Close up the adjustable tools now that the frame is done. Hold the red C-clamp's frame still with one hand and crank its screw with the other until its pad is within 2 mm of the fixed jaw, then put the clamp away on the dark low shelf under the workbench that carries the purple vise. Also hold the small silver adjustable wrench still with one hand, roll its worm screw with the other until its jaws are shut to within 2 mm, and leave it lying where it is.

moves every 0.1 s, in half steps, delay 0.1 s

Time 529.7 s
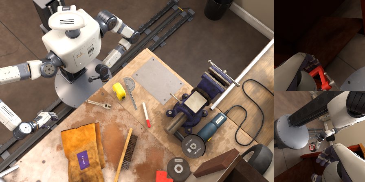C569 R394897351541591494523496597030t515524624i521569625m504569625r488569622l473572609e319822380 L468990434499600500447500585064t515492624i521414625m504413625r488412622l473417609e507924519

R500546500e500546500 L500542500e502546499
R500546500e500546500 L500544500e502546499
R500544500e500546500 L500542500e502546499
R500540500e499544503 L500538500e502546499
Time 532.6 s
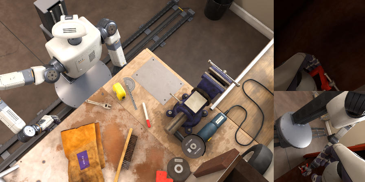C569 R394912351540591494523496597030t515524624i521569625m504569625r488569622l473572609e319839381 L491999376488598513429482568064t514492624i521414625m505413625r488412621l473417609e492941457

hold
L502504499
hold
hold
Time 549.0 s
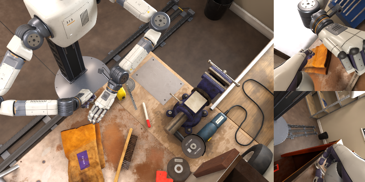C569 R453857370540591493524497597003t517533606i518559607m507543573r490540564l479539559e351801346 L470842353496594465562530572096t515536606i521371607m504370608r488369604l470377586e537788450

Ri501493498m500500497r500500497
Rt501505498m500500497r500500497l501500497
Ri501493497m500500497
Rt501506497m500500497r500500497l500500498 L486508493
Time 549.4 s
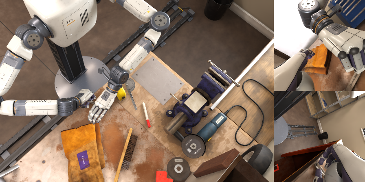C569 R453856370540591493523497597003t517533606i518559608m507543569r491540561l479539555e351801346 L470842353496594465562530572096t515536606i521371607m504370608r488369604l470377586e537788450

Rm500500497l500500498 L452524479
L429538472e454546455
Rm500500497r499501498l500501498 L441546479e459546466
L474540492
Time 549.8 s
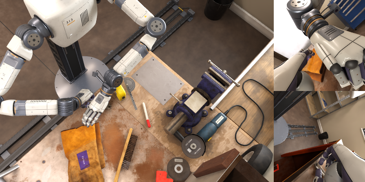C569 R453856370540591493523497597003t517533606i518559608m507543566r491540558l479539553e351801346 L461847349496594465562530572096t515536606i521371607m504370608r488369604l470377586e533793445

L505524497
Rm500501499r500501499l500501499 L521510497
L530508492t501499501
L525504492
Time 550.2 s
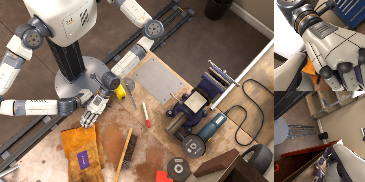C569 R453856370540591493524497597003t517533606i518559608m507544564r490541557l479540552e351801346 L460850349496594465562529573096t516537605i521371607m504370608r488369604l470377586e530795443

Rr500502499l500501499 L510490497
L490484503t499499502
L478500506
L482518504t499500500
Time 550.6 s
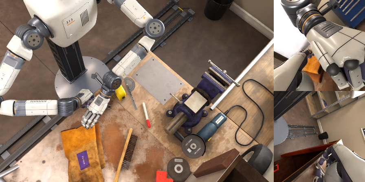C569 R453856370540591493523497597003t517533606i518559608m507544563r490543556l478542551e351801346 L461848348496594465562529573096t515536607i521371607m504370608r488369604l470377586e531794443

L498520501t500500499
L516512497
L528508493t503500500
L526502494
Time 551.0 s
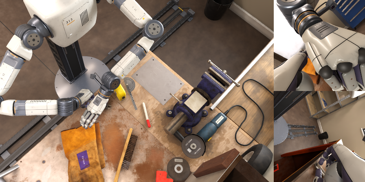C569 R453856370540591493524497597003t517533606i518559608m507544563r490543556l478542551e351801346 L460850349496594465562529573096t515536606i521371607m504370608r488369604l470377586e530796443

L510490497t500500501
L490486503
L478502504
L480518505
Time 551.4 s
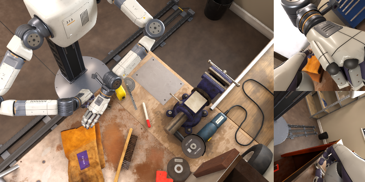C569 R453856370540591493523497597003t517533606i518559608m507544563r490543556l478542551e351801346 L461848349496594465562529573096t515536607i521371607m504370608r488369604l470377586e531794444

L498520501
L518510496t501500500
L527510492
L525504492
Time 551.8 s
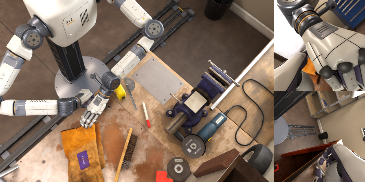C569 R453856370540591493524497597003t517533606i518559608m507544563r490543556l478542551e351801346 L461850349497594466562529573096t516537606i521371607m504370608r488369604l470377586e530796443

L508490498e509486505
L490486503
L478502504
L482520504
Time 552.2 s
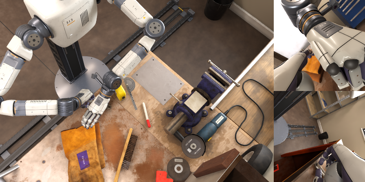C569 R453856370540591493523497597003t517533606i518559608m507544563r490543556l478542551e351801346 L461848348496594465562529573096t515537606i521371607m504370608r488369604l470377586e531793443

L500520500
L518510496
L527508492
L525504492
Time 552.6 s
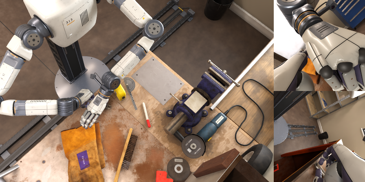C569 R453856370540591493524497597003t517533606i518559608m507544563r490543556l478542551e351801345 L460850349496594466562529573096t516537606i521371607m504370608r488369604l470377586e530795443

L510490497t498499501
L490486503
L478502506
L480520505
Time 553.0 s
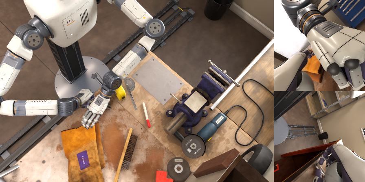C569 R453856370540591493523497597003t517533606i518559608m507544563r490543556l478542551e351801345 L461848348496594465562529573096t515536606i521371607m504370608r488369604l470377585e531793443

L497518499
L517510494
L527508492t502500501
L525504492
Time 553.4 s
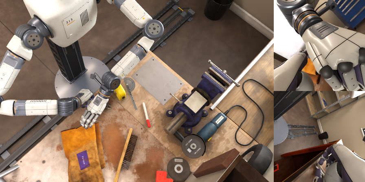C569 R453856370540591493524497597003t517533606i518559608m507544563r490543556l478542551e351801345 L460850349496594465562529573096t515537606i521371607m504370608r488369604l470377585e530795443

L510490497
L490486503
L478502506t499499500
L480520505
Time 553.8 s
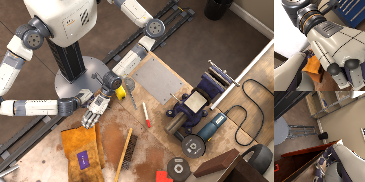C569 R453856370540591493523497597003t517533606i518559608m507544563r490543556l478542551e351801345 L461848348496594465562529573096t515537606i521371607m504370608r488369604l470377585e531793443

L497520499
L517510494
L527508492t502499501
L530508492
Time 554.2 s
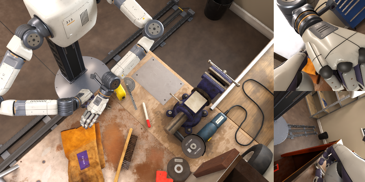C569 R453856370540591493524497597003t517533606i518559608m507544563r490543556l478542551e351801345 L460850349496594466562529573096t516537605i521371607m504370608r488369604l470376585e530795443

Lt500499501
L512508497t500499502
hold
hold
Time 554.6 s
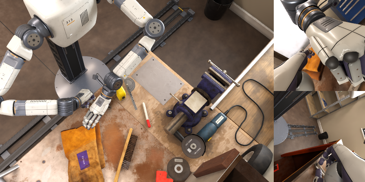C569 R453856370540591493524497597003t517533606i518559608m507544563r490543556l478542551e351801345 L463850348497594466562529573096t517537606i521371607m504370608r488369604l470376585e531793443

L496494500t498499501
L486484502t497499501e500498500
L478496504e495512498
L478516506e494522501
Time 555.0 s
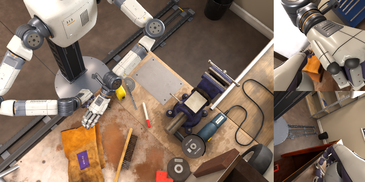C569 R453856370540591493523497597003t517533606i518559608m507544563r490543556l478542551e351801346 L462848348497594466562529573096t515536607i521371607m504370608r488369604l470376585e531793443

L493522503t501500499
L512510497
L525508492
L527506492t503500501
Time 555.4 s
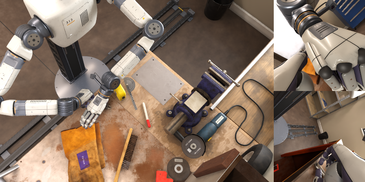C569 R453856370540591493524497597003t517533606i518559608m507544563r490543556l478542551e351801345 L460850349496594465562529573096t515536605i521371607m504370608r488369604l470376585e530795443

L514494498
L494482501
L482496504
L479516503t499500500
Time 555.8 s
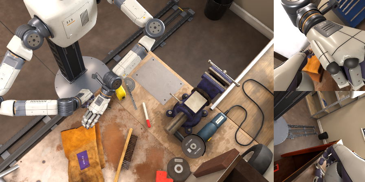C569 R453856370540591493523497597003t517533606i518559608m507544563r490543556l478542551e351801345 L461848348496594465562529573096t517536606i521371607m504370608r488369604l470376585e531793443

L494524501
L512512497
L523508493
L527506492
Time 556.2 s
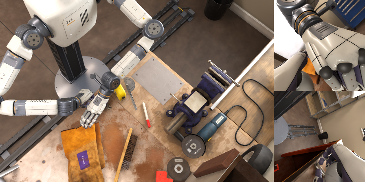C569 R453856370540591493524497597003t517533606i518559608m507544563r490543556l478542551e351801345 L460850349496594466562529573096t516537606i521371607m504370608r488369604l470376585e530795443

L515494495
L496484502t498499501
L482496504
L478516506t499500500
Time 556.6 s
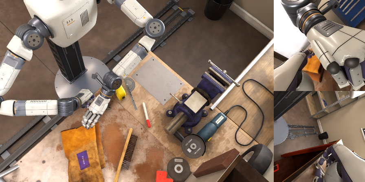C569 R453856370540591493523497597003t517533606i518559608m507544563r490543556l478542551e351801345 L462848348496594465562529573096t515536606i521371607m504370608r488369604l470376585e531793443

L492522502
L511512495t501500500
L524508491
L527506492t502500501
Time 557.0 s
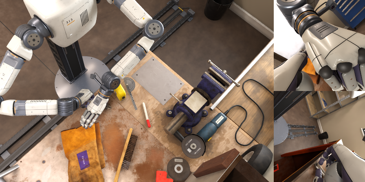C569 R453856370540591493524497597003t517533606i518559608m507544563r490543556l478542551e351801345 L460850349496594465562529573096t515537606i521371607m504370608r488369604l470376585e530795443

L514494498
L495484503
L482496504t499499500
L478516504
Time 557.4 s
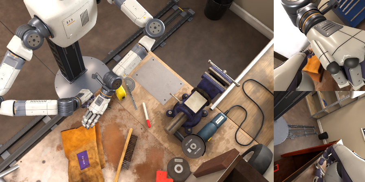C569 R453856370540591493523497597003t517533606i518559608m507544563r490543556l478542551e351801345 L462848348496594465562529573096t516537606i521371607m504370608r488369604l470376585e531793443

L492522502t499500500e496514500
L511512495
L525508492t502499501
L527506492
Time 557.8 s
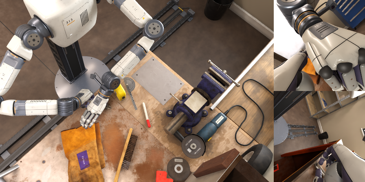C569 R453856370540591493524497597003t517533606i518559608m507544563r490543556l478542551e351801345 L460850349496594465562529573096t516537606i521371607m504370608r488369604l470376585e531794443

L516494497
L496484500t499499501
L482494504
L476514505
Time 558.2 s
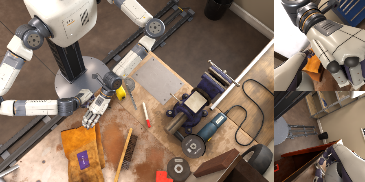C569 R453856370540591493523497597003t517533606i518559608m507544563r490543556l478542551e351801345 L462848348496594465562529573096t516536606i521371607m504370608r488369604l470376584e531792443

L492522502
L512512497
L525508492
L528506493
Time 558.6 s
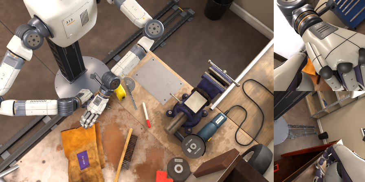C569 R453856370540591493524497597003t517533606i518559608m507544563r490543556l478542551e351801345 L460850349496594465562529573096t515537605i521371607m504370608r488369604l470376584e530794443

L513494496
L494482501
L481496502t499499501
Rt501505498i502493496 L478516506
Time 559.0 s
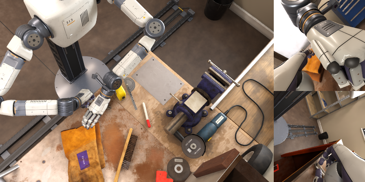C569 R453856370540591493523497597003t517533606i518559608m507544563r490543556l478542551e351801345 L462848348496594465562529573096t515536606i521371607m504370608r488369604l470376584e531792443

L494524501
L512512497t501500500
L525508492
L530508492
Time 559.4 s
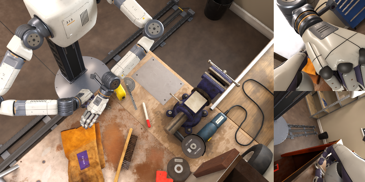C569 R453856370540591493524497597003t518533606i519558608m507544563r490543556l478542551e351801345 L460850349496594465562529573096t515537606i521371607m504370608r488369604l470376584e530794443

L523510493
hold
Lt499499501
L508508498
Lt498499501
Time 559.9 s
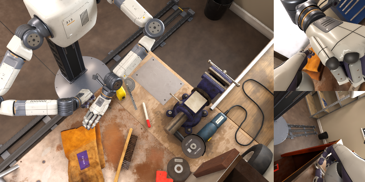C569 R453856370540591493524497597003t517533606i519558608m507544563r490543556l478542551e351801345 L463850348497594466562529573096t517537606i521371607m504370608r488369604l470376584e531792443

L502500499
L492486502t498499501
L482488504t498499501
L476506505
L484522503e493520499
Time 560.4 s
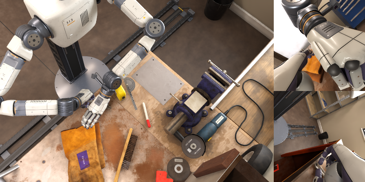C569 R453856370540591493524497597003t518533606i519558607m507544563r490543556l478542551e351801345 L461848348496594465562529573096t514536607i521371607m504370608r488369604l470376584e531793443

L504516498t501500499e498506501
L520510495e506488504
L528508493t502500501
L522500494t501500501
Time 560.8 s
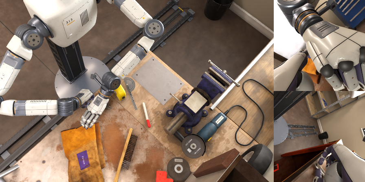C569 R453856370540591493524497597003t517533606i519558608m507544563r490543556l478542551e351801345 L461850348496594465562529573096t515536605i521371607m504370608r488369604l470376584e531794443

L504486498
L487488502
L478506504t499500500
L484520503t499500500
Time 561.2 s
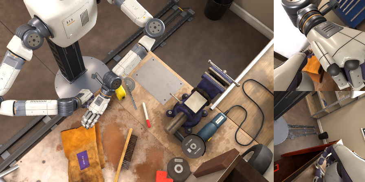C569 R453856370540591493524497597003t518533606i519558607m507544563r490543556l478542551e351801345 L462848348496594465562529573096t516536606i521371607m504370608r488369604l470376584e531791443

L502518499
L520510495
L528508493
L523502493
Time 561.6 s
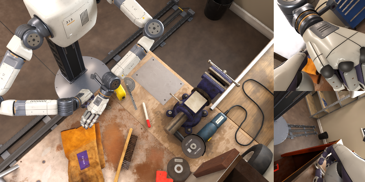C569 R453856370540591493524497597003t517533606i519558608m507544563r490543556l478542551e351801345 L461850348497594466562529573096t517537606i521371607m504370608r488369604l470376584e530793443

L506486499
L511470510t498499501
L541454525
L557458530
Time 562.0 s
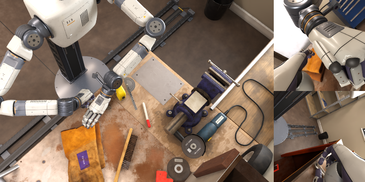C569 R453856370540591493524497597003t518533606i519558607m507544563r490543556l478542551e351801345 L463846349496594465562529573096t515536606i521371607m504370608r488369604l470376584e532791443

L541476520
hold
hold
hold
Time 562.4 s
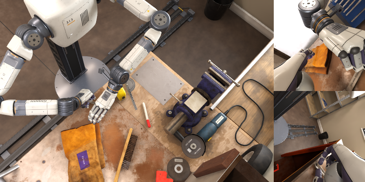C569 R453856370540591493524497597003t518533606i519558607m507544563r490543556l478542551e351801346 L470842353496593465562530572096t515536607i521371607m504370608r488369604l470376584e537785449

hold
hold
R499500498t501503499i500496499 L501476502
R499498498t499500500i500499500 L501450502
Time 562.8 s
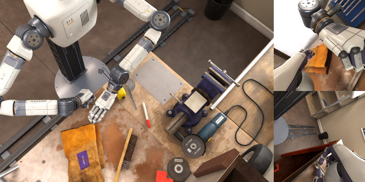C569 R453856370540591493524497597003t518533606i519558607m507544563r490543556l478542551e351801345 L470842352496594465562530572096t515536607i521371607m504370608r488369604l470376584e537785449

R499496498t500498500i500502500 L504432505e510444506
R500496500t500495501i500505500 L505434511e511442508
R500496500t500489500i499512500m500499503r500499502l500499501e499494498 L510434515
R500490500t498487501i498516500m500500506r500497503l501497503 L510436520
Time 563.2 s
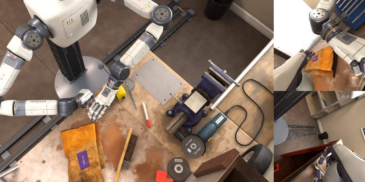C569 R453856370540591493523497597009t517529607i519562608m507544563r490543556l478542551e351801345 L471830354496593465562530572096t515536607i521371607m504370608r488369604l470376584e539777450

R496462497t498490501i498512500m500499507r500498506l500499504 L512434521
R492432497t499497500i498504500m500500506r500499504l500499503 L512440525
R485410492t499492505i497510509m500500505l501500505 L515440526
R475406485t500489513i499511516r500500502 L515444526
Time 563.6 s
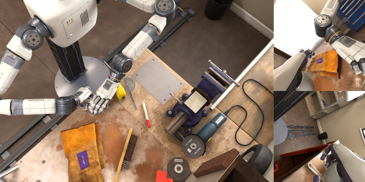C569 R452847370540591493524497597026t516518608i517576608m507543571r490541561l478540555e350798345 L473818358496594465562530573096t515536607i521371607m504370608r488369604l470376584e541768454

R468412480t499488514i499509512l501500504 L510462517
R462414476t500493509i500505506r500500502l500500502
R458418473r500500502
R458424473t500499501r500500502
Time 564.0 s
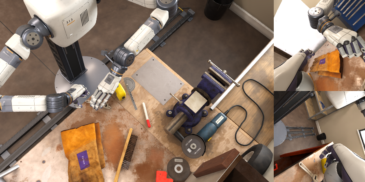C569 R445830366540591493524497597046t515505623i515588624m507544574r490540564l479539559e344787346 L475812361496593465562530572096t515536607i521371607m504370608r488369604l470376584e543763459

R471450481r500500502
hold
Rt500499500
hold
